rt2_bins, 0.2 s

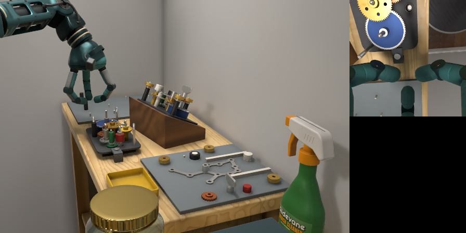R 364 -75 82, 0 -1 -100, -29 96 -1, 23, tips 0 -20 136, 17 10 136, -17 10 136. Base. Camera -384 -744 379, 83 46 -32, 49 -87 1

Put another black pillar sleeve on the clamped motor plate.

0 152 152 129 127 128 117 215 128 128 128 128 128 128 128 128 128 128 128 128
